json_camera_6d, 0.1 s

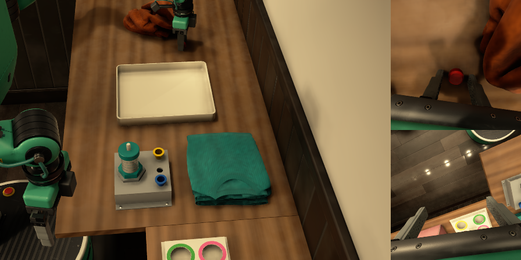R -261 157 966, -3 70 72, 11 -71 69, 110. L -45 -302 1770, -3 70 72, 17 -70 69, 46. Base. Camera 1077, 3 -70 -72
{"right": {"position": [-0.261, 0.157, 0.966], "rotation": [-0.994, -0.101, 0.052, 0.108, -0.712, 0.694], "gripper": 0.110}, "left": {"position": [-0.045, -0.302, 1.770], "rotation": [-0.985, -0.141, 0.101, 0.172, -0.703, 0.691], "gripper": 0.046}, "base": [0.000, 0.000, 0.000]}

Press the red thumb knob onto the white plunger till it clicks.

{"right": {"position": [-0.261, 0.157, 0.965], "rotation": [-0.994, -0.100, 0.052, 0.108, -0.712, 0.694], "gripper": 0.110}, "left": {"position": [-0.045, -0.301, 1.772], "rotation": [-0.985, -0.140, 0.101, 0.171, -0.703, 0.691], "gripper": 0.046}, "base": [0.000, 0.000, 0.000]}
